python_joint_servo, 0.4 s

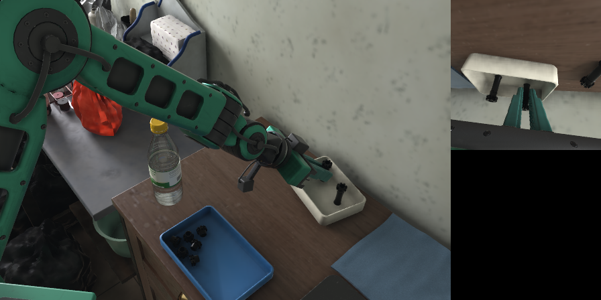R joints -66 36 -16 108 10 -7 23, 786 494 38, 64 38 -67, -51 86 0, 13. Camera 636 -154 720, -7 71 -70, 99 10 0
arm.servo_j([-1.154, 0.626, -0.288, 1.881, 0.178, -0.129, 0.401])
arm.gripper.move(0.013)

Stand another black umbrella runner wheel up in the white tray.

arm.servo_j([-1.151, 0.639, -0.285, 1.883, 0.179, -0.144, 0.407])
arm.gripper.move(0.000)
